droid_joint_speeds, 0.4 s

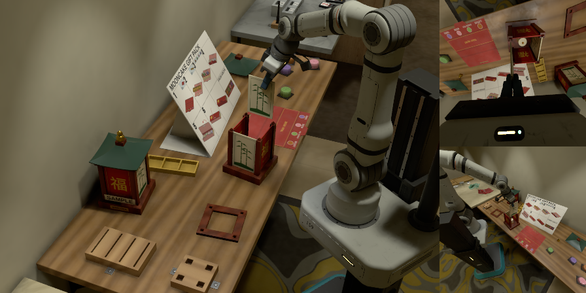R joints 94 -5 124 13 45 -38, 68 -411 312, 14 -29 -94, 90 44 0, 2. Torso joints 513. Base. Camera 1015 732 1242, -44 -65 -62, -83 56 1

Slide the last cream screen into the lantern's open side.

[0.01, 0.03, 0.04, 0.05, -0.06, -0.06, 1.00, 0.000, 0.000, 0.000, 0.000]
